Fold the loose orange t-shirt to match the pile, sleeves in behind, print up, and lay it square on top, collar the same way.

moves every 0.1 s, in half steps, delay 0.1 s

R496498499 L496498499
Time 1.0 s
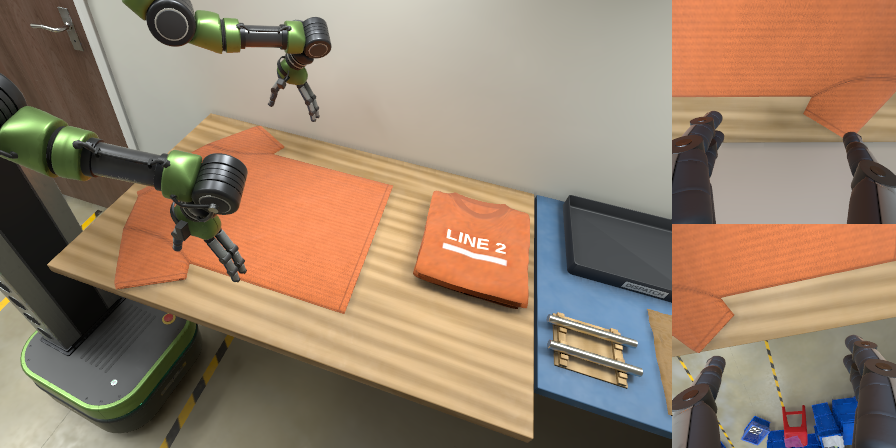C547 R442668378500600500591500458126t500425646i512574647m488574647e375586374 L475668524500600500409500542126t500575645i512426647m488426647e409595493

R497498497501500498500 L497496497
R500496496501498496500 L500496494501502498500
R503496493500494494500 L503492486501506498500
R505496487500490489500 L507490477500512496500
R510494480500484485500 L512486464500518494500
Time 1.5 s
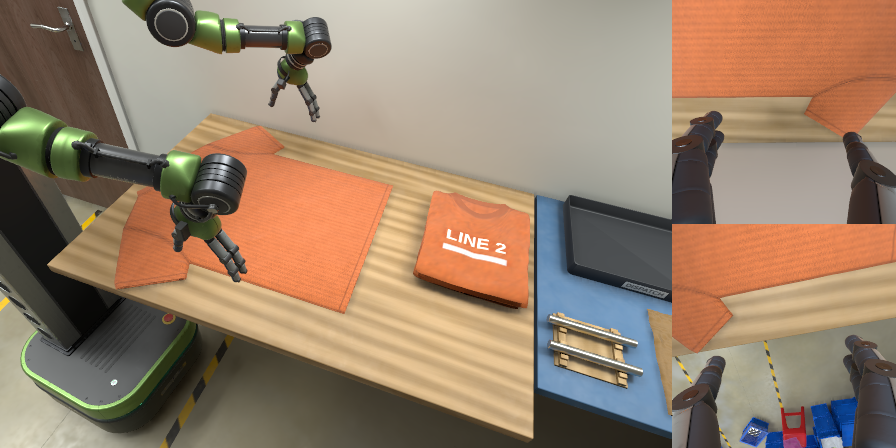C547 R443667378501600500591499459126t500425646i512574647m488574647e375586374 L475667523500600500409500542126t500575645i512426647m488426647e409595493

R515492474501480481500 L517484453500522494500
R517488468501472477500 L518480438501526492500
R520484461498468473500 L521474426500532489500
R519482458497464471500 L522470418500536489500
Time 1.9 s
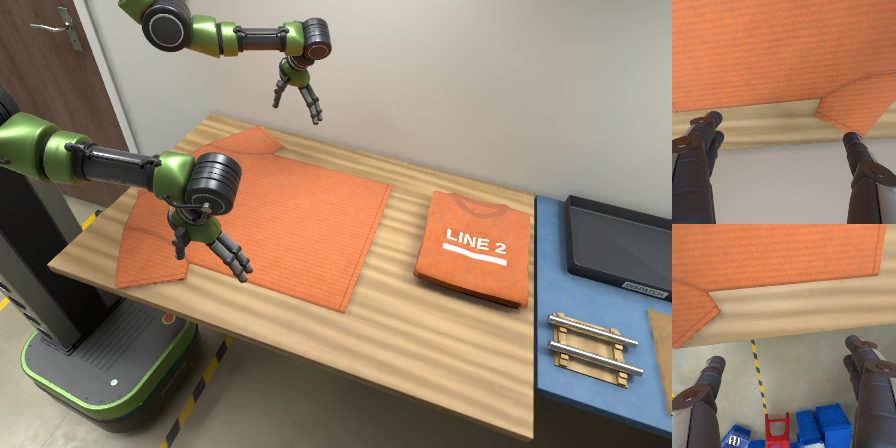C547 R445666374511599501594490469126t500425646i512574647m488574647e372589373 L478665517503600500415503552126t500575645i512426647m488426647e407597489

R518476455495460470500 L518468412501538487500
R511472455494460472500 L514466411501540487500
R506468453491458473500 L510464409503540488500
R501466455491458475500 L508462410503540488500
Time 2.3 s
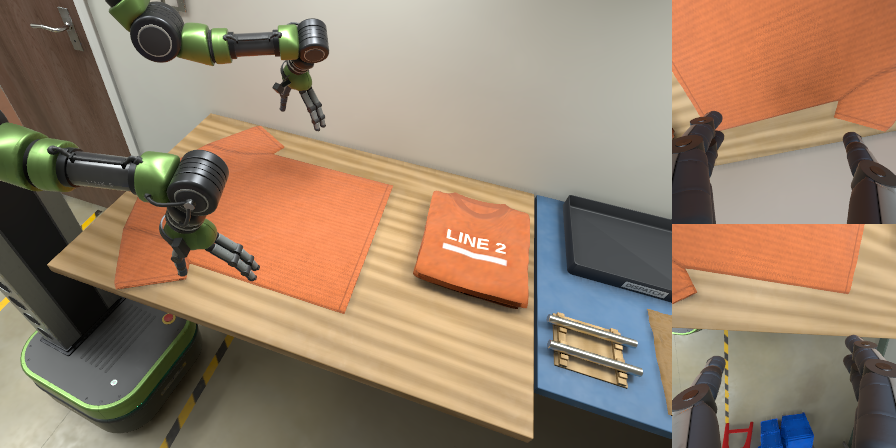C547 R449663368526596503596474489126t500425646i512574647m488574647e366594372 L482661503510600499428508569126t500575645i512426647m488426647e403600483

R496464455487458478500 L501462410502540490500
R490462455487460480500 L498460409502540490500
R486460454486460481500 L492460411502540490500
R479458455485460483500 L488458411502540490500
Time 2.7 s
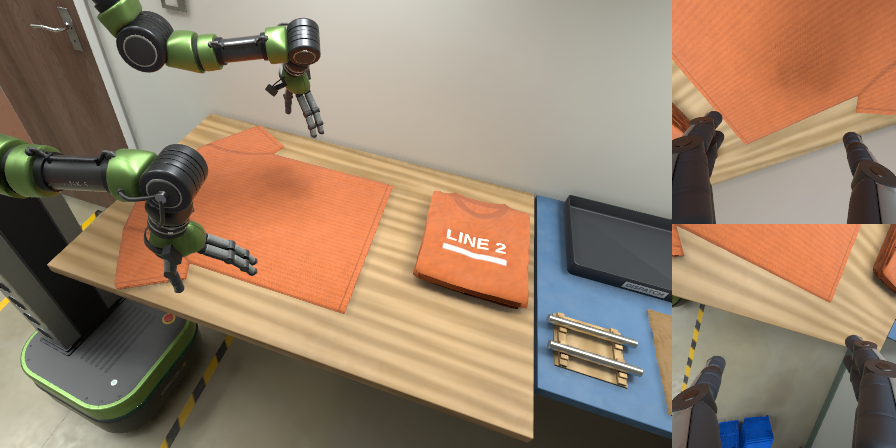C547 R450658361538593505592462513126t500425646i512574647m488574647e359599371 L483655489515599498445510583126t500575645i512426647m488426647e398603477

R474456453482460486500 L484458412502540490500
R467454454481462488500 L480456415503540488500
R462454455478462489500 L476456415503538488500
R458454455478462491500 L471454417504538489500
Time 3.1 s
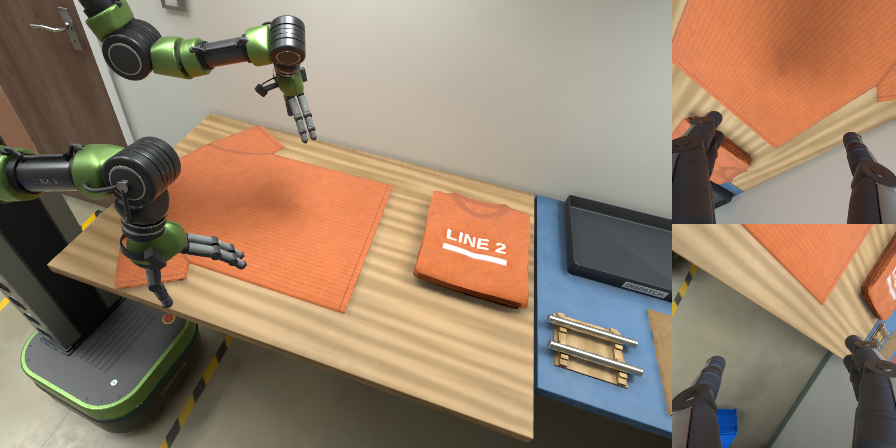C547 R447651353544590507583457536126t500425646i512574647m488574647e352603370 L482649475520598495466512593126t500575645i512426647m488426647e392606472

R453452456476464495500 L467452420504538491500
R449450456475464497500 L464452423504538491500
R442450456475466499500 L461452426504538491500
R436448455473468502500 L457452429504538489500
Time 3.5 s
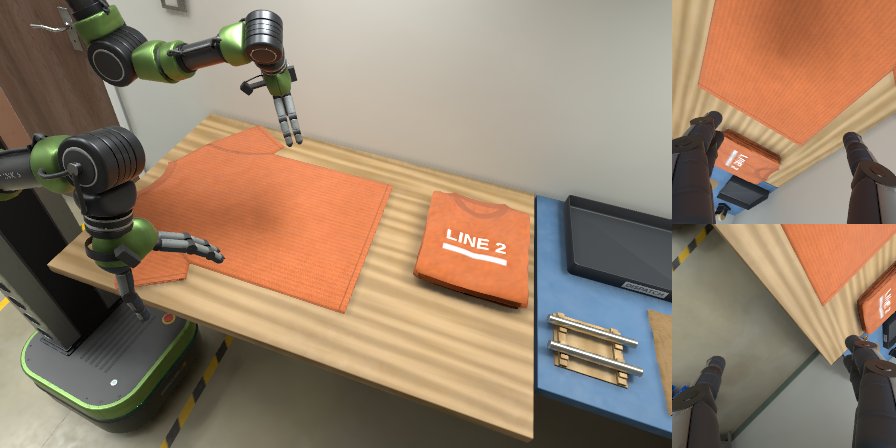C547 R440643346546589505571460558126t500425646i512574647m488574647e344607370 L478641462525597493487511599126t500575645i512426647m488426647e385608469

R432448456473470504500 L454450432504538489500
R427446456474470507500 L451450435504536489500
R422446458473472509500 L447450438506536490500
R417444459473474509500 L444450441506536490500
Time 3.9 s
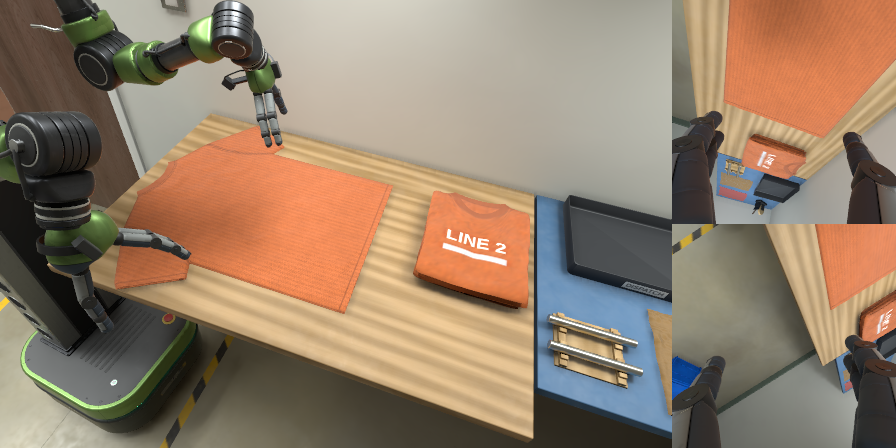C547 R430635339545590500559470575126t500425646i512574647m488574647e336610370 L471633450529595490508508599126t500575645i512426647m488426647e378610468

R415444460472476510500 L444448445506536490500
R416448462473478513500 L446452453504532491500
R421450466476482512500 L450456458504530491500
R431458473480486512500 L455464467503524493500
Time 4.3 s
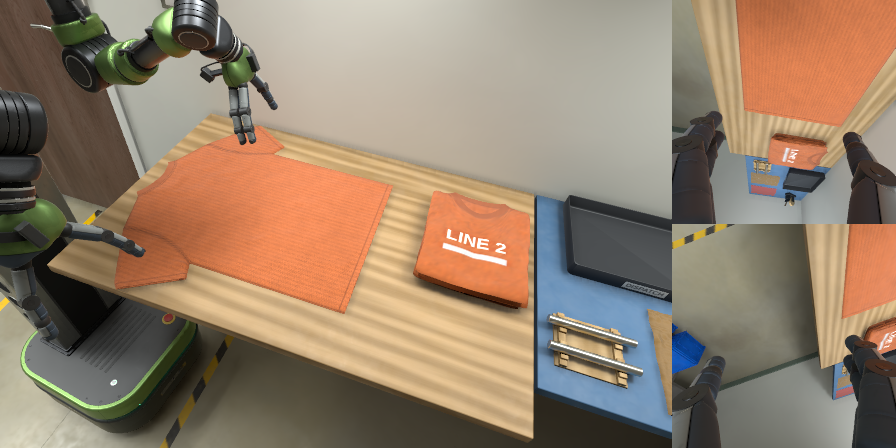C547 R417626332540591493549485586126t500425646i512574647m488574647e328612371 L463625441532594487528504596126t500575645i512426647m488426647e372612467

R441466481483488510500 L463470474503520493500
R454474486488492508500 L471476482502516494500
R467482491491494507500 L478484489
R479488494 L487488495501506498500
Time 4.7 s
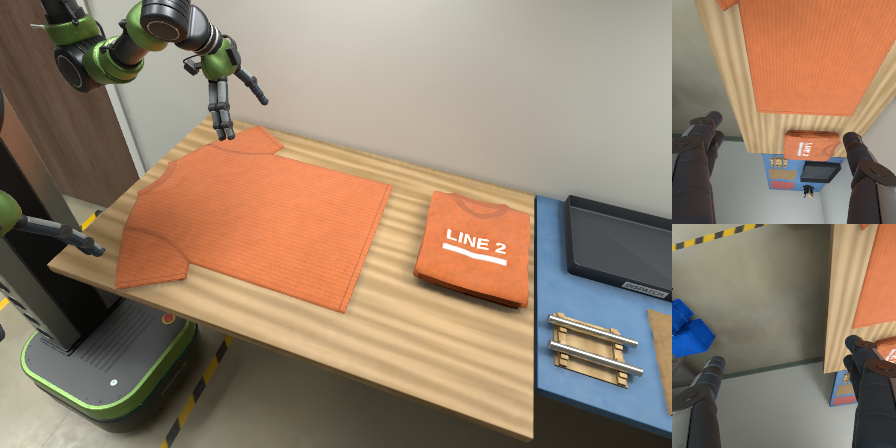C547 R407621328536592486543497590126t500425646i512574647m488574647e323613372 L456620436534593485539500592126t500575645i512426647m488426647e368613468

hold
hold
hold
hold
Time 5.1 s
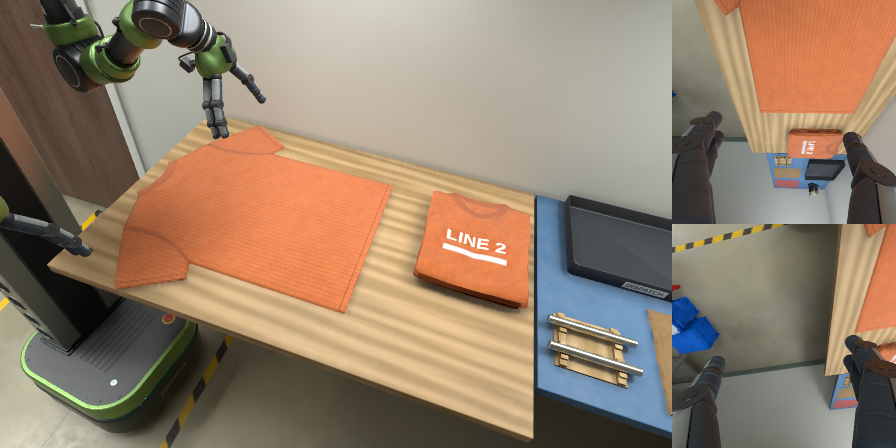C547 R404619326534593485542500591126t500425646i512574647m488574647e322613373 L455619435534593485542500591126t500575645i512426647m488426647e367613468

hold
hold
R497496503 L495498502
hold
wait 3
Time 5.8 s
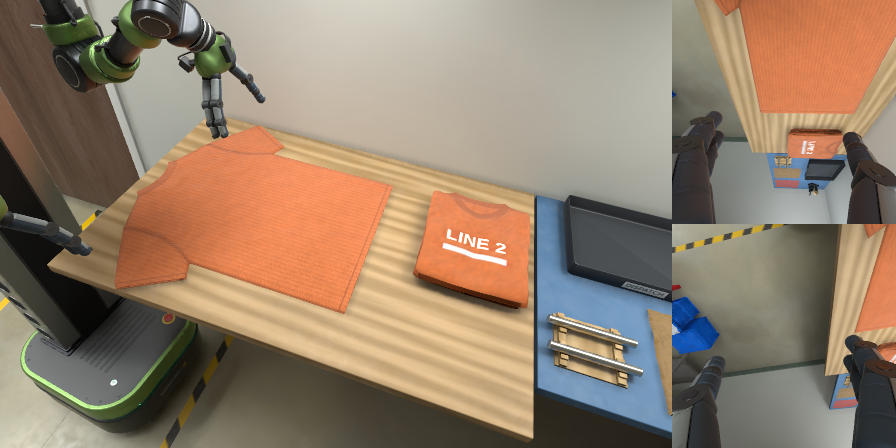C547 R404619327534593485542500591126t500425646i512574647m488574647e322613373 L455619436534593484542500591126t500575645i512426647m488426647e367613469

B500499502
B502496506
B504491513
B506486520
B507482526
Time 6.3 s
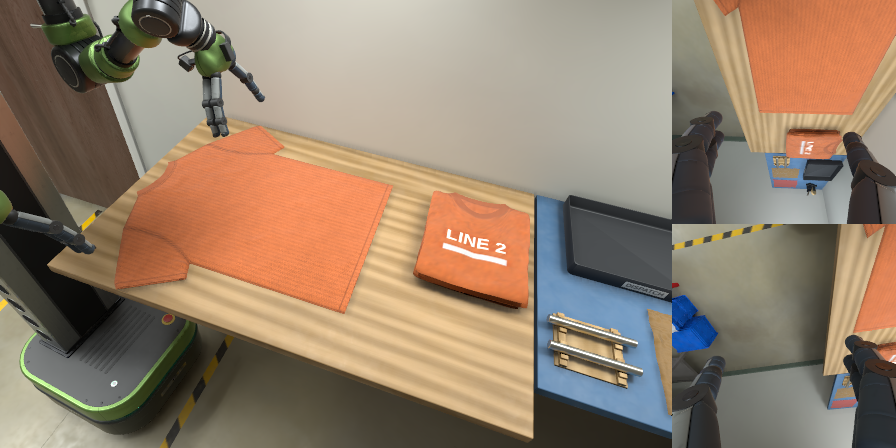C547 R406619327534593485540500592126t500425646i512574647m488574647e324613371 L455619437535593485540500592126t500575645i512426647m488426647e366613468

B509479532
B511475538
B513471543
B515467549
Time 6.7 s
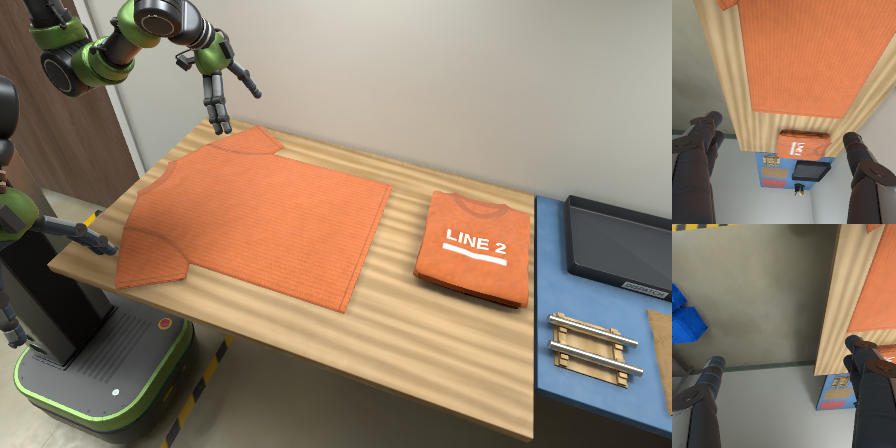C547 R416619326536593489531500595126t500425646i512574647m488574647e330613362 L454619440536593489531500595126t500575645i512426647m488426647e363613463

B517464554
B518461559
B519458563
B521456567
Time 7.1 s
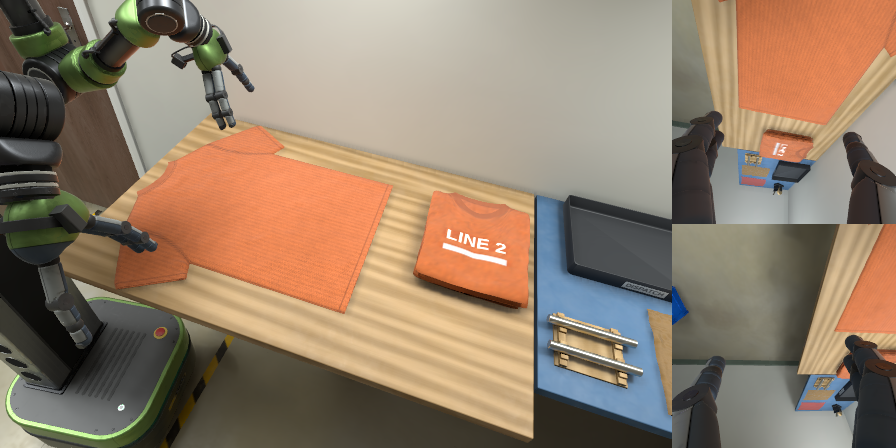C547 R433619328537593495515500599126t500425646i512574647m488574647e342613349 L452619446537593494515500599126t500575645i512426647m488426647e358613453

B522454571
R498500499 B523451574
B524449577
B526448579
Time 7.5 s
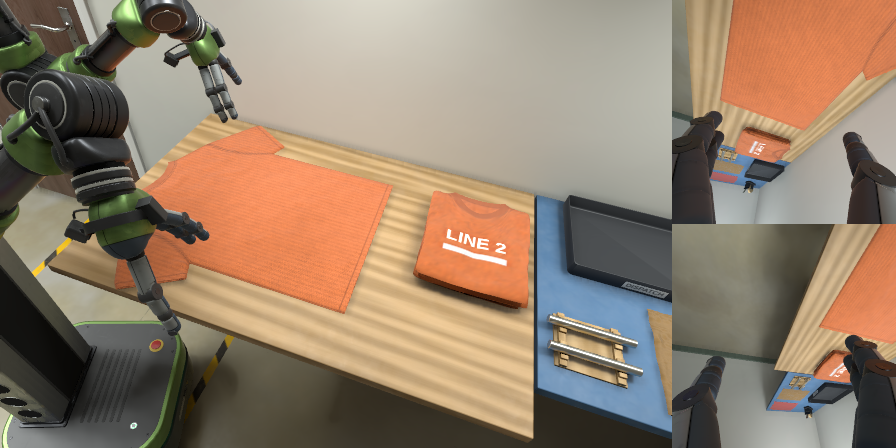C547 R455619333537593503493500600126t500425646i512574647m488574647e361613335 L447619453538593503493500600126t500575645i512426647m488426647e355613440

B526447581
B526446583
B527446584
B527446583
